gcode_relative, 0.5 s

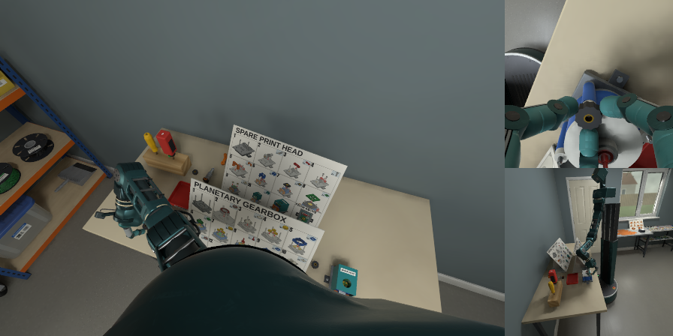R 461 282 94, 0 0 -100, 81 -58 0, 25, tips 0 -20 153, 18 10 152, -19 11 152. Base. Camera 100 -16 861, 55 -13 -82, -23 -97 0

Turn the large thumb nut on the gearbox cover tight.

G91 G1 X0.7 Y-0.5 Z0.1 A-0.4 B0.1 C-48.4 S6.4
M100 (thumb) 0.0 9.1 -3.9
M100 (index) -8.7 -5.7 -4.4
M100 (middle) 8.3 -5.5 -4.3
